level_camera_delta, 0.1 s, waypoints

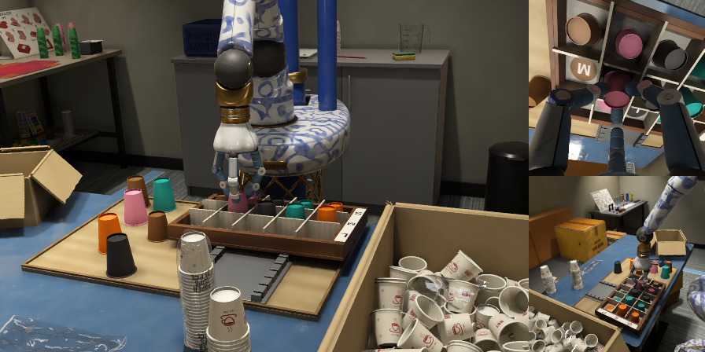R -74 453 1147, -2 100 -7, 82 -2 -58, 29, tips 0 -21 147, 18 11 146, -21 12 146. Base. Camera 546, -1 34 94, 100 4 0

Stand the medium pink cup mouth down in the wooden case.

R500515499499500499485t500502498i497498499m502497499 B500500500
